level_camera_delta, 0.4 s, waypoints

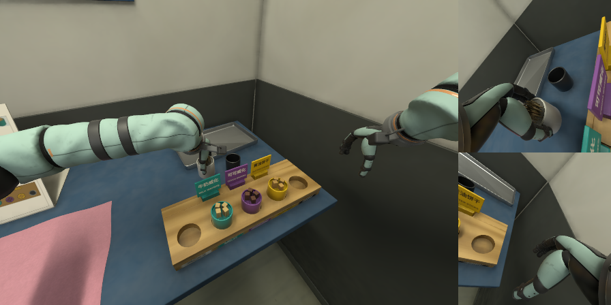R 299 268 310, 0 100 0, 5 0 100, 70, tips 12 -2 104, 18 80 105, 4 81 106. L -78 329 376, 0 100 0, -5 0 -100, 45, tips 13 -9 105, 19 -67 105, 3 -66 105. Base. Camera 412, -1 61 80, 100 2 0

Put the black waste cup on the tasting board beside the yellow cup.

R384496548500500500499t500500500i500500500m500501500 L478413438500500499485t502471494i499518496m501511497 B500500500
